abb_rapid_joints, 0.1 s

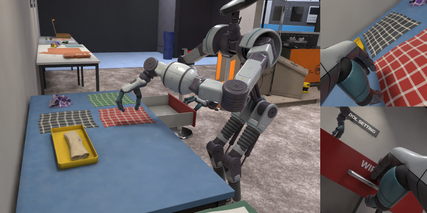R joints 38 67 -112 124 -97 -104 123, 259 -277 750, 84 1 -53, 53 0 84, 46, tips 21 25 153, 30 92 155, 6 92 154. L joints 90 37 -67 102 39 -79 56, 809 94 943, 3 2 -100, -100 5 -3, 56, tips 21 -20 153, 30 -96 155, 6 -96 154. Torso joints 452. Base. Camera 1196 1431 1433, -37 -87 -33, -93 38 4
T_ROB_R: MoveAbsJ [37.9,67.4,-111.9,124.3,-96.6,-103.7,122.8], vmax, fine, tool0;
T_ROB_R: g_MoveTo 46.1;
T_ROB_R: Set_thumb [21.2,25.1,153.4];
T_ROB_R: Set_index [29.6,91.6,154.6];
T_ROB_R: Set_middle [6.0,91.5,154.2];
T_ROB_L: MoveAbsJ [90.1,37.2,-66.7,102.3,38.9,-79.3,55.8], vmax, fine, tool0;
T_ROB_L: g_MoveTo 55.6;
T_ROB_L: Set_thumb [21.3,-20.2,153.1];
T_ROB_L: Set_index [29.7,-96.1,154.5];
T_ROB_L: Set_middle [5.8,-96.3,154.3];
Set_torso [452.1];
Set_base [0.0,0.0,0.0];

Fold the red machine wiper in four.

T_ROB_R: MoveAbsJ [36.9,68.5,-112.7,124.4,-99.5,-103.6,123.1], vmax, fine, tool0;
T_ROB_R: g_MoveTo 55.8;
T_ROB_R: Set_thumb [21.2,19.9,153.4];
T_ROB_R: Set_index [29.7,96.0,154.5];
T_ROB_R: Set_middle [6.0,95.8,154.2];
T_ROB_L: MoveAbsJ [89.9,37.2,-66.8,102.2,38.8,-79.1,55.8], vmax, fine, tool0;
T_ROB_L: g_MoveTo 56.4;
T_ROB_L: Set_thumb [21.4,-20.0,153.1];
T_ROB_L: Set_index [29.8,-96.0,154.5];
T_ROB_L: Set_middle [5.8,-95.7,154.2];
Set_base [-0.3,0.1,0.0];
